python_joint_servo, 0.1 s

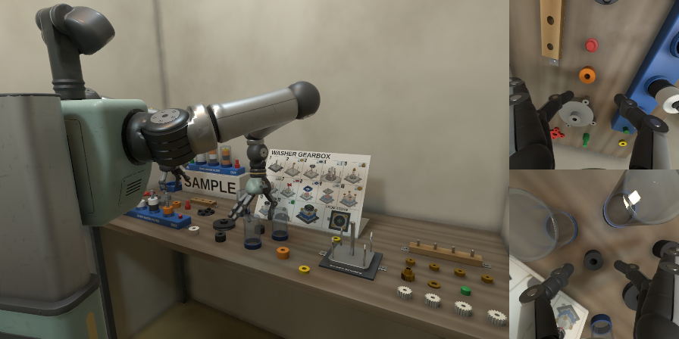R joints 116 58 -130 113 -75 11 20, 433 -361 883, -14 -3 -99, -49 87 4, 61, tips 0 -41 145, 23 101 131, 0 38 147, -23 102 129. L joints 108 10 -120 75 -68 18 146, 630 84 924, 9 4 -100, -98 17 -8, 61, tips 0 40 145, 23 -100 131, 0 -39 146, -23 -100 131. Torso joints 702. Base. Camera -549 -564 1291, 95 21 -22, 21 -98 -3
right.servo_j([2.030, 1.012, -2.271, 1.964, -1.310, 0.191, 0.350])
right.gripper.move(0.061)
right.move_thumb(0.000, -0.041, 0.145)
right.move_index(0.023, 0.101, 0.131)
right.move_middle(0.000, 0.038, 0.147)
right.move_ring(-0.023, 0.102, 0.129)
left.servo_j([1.890, 0.173, -2.097, 1.317, -1.193, 0.320, 2.546])
left.gripper.move(0.061)
left.move_thumb(0.000, 0.040, 0.145)
left.move_index(0.023, -0.100, 0.131)
left.move_middle(0.000, -0.039, 0.146)
left.move_ring(-0.023, -0.100, 0.131)
torso.move(0.702)
base.move(0.000, 0.000, 0.000)

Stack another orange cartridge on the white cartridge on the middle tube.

right.servo_j([2.030, 1.013, -2.271, 1.965, -1.311, 0.191, 0.350])
right.move_index(0.023, 0.104, 0.128)
right.move_middle(0.000, 0.039, 0.147)
right.move_ring(-0.023, 0.102, 0.130)
left.servo_j([1.813, 0.137, -2.097, 1.168, -1.177, 0.344, 2.582])
left.gripper.move(0.062)
left.move_thumb(0.000, 0.041, 0.145)
left.move_index(0.023, -0.104, 0.128)
left.move_ring(-0.023, -0.104, 0.128)
